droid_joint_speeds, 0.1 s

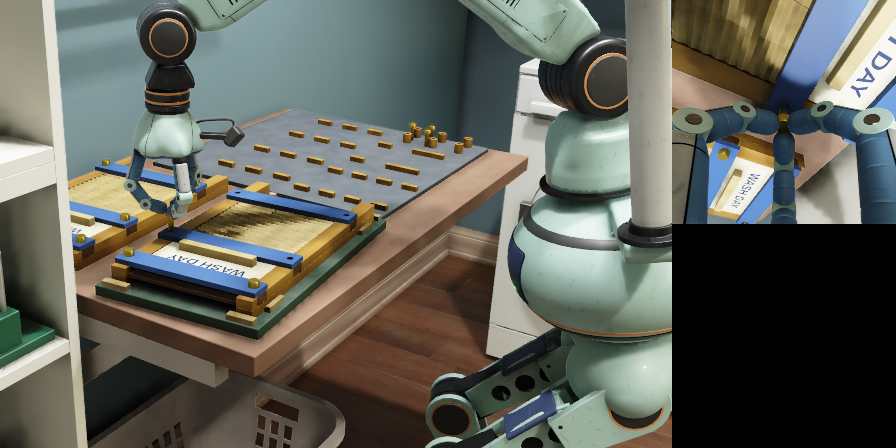R joints -22 38 76 -4 56 -46, 535 222 80, 1 1 -100, 35 94 1, 9, tips 0 -13 133, 11 6 133, -10 6 133. Torso joints 186. Base. Camera 148 1351 550, 12 -92 -38, -99 -15 4

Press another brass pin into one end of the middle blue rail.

[0.01, 0.03, 0.03, 0.00, -0.06, 0.00, 1.00, 0.000, 0.000, 0.000, 0.000, 0.000, 0.000, 0.000, 0.000, 0.000, 0.000, 0.000, 0.000, 0.00]
